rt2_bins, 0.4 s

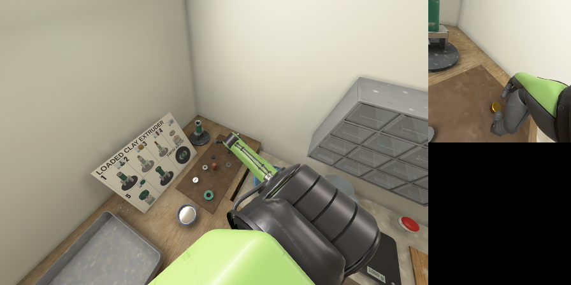R 462 -456 31, 0 0 -100, 55 -84 0, 19, tips 16 23 106, 17 71 108, 6 43 74, -10 40 66. Base. Head -38 52. Camera 110 -47 754, 49 -38 -78, -62 -79 0

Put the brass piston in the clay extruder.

0 128 127 119 128 128 134 214 128 130 128 128 126 127 128 128 128 128 128 128 128 128 128 128 128
